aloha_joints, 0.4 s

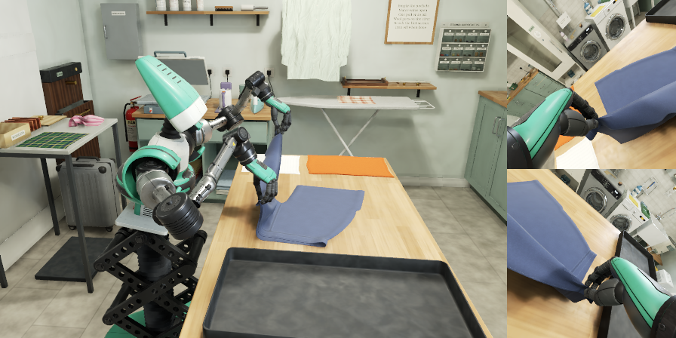R joints 98 64 -59 135 79 -102 69, 413 -182 293, -10 0 -99, 99 -8 -10, 1, tips 16 41 125, 22 58 126, 5 57 125, -13 51 121, -28 53 109. L joints 103 60 -47 118 82 -104 45, 460 221 403, 0 0 -100, -99 10 0, 0, tips 14 -42 125, 20 -56 127, 5 -54 126, -13 -47 121, -28 -48 109. Torso joints 186. Base. Camera 479 -1419 879, -7 93 -37, 100 8 0
[1.791, 1.055, -0.821, 2.052, 1.427, -1.824, 0.784, 0.00, 0.014, -0.042, 0.125, 0.020, -0.056, 0.127, 0.005, -0.054, 0.126, -0.013, -0.047, 0.121, -0.028, -0.048, 0.109, 1.717, 1.122, -1.024, 2.351, 1.376, -1.781, 1.206, 0.02, 0.016, 0.041, 0.125, 0.022, 0.058, 0.126, 0.005, 0.057, 0.125, -0.013, 0.051, 0.121, -0.028, 0.053, 0.109, 0.186, 0.000, 0.000, 0.000]

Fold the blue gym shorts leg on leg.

[1.745, 0.972, -0.887, 1.920, 1.318, -1.743, 0.705, 0.00, 0.019, -0.077, 0.107, 0.020, -0.033, 0.117, 0.005, -0.043, 0.121, -0.013, -0.047, 0.121, -0.028, -0.049, 0.109, 1.710, 1.071, -1.114, 2.209, 1.341, -1.748, 1.150, 0.00, 0.019, 0.075, 0.108, 0.020, 0.040, 0.118, 0.005, 0.047, 0.121, -0.012, 0.051, 0.121, -0.028, 0.053, 0.109, 0.185, 0.000, 0.000, 0.000]
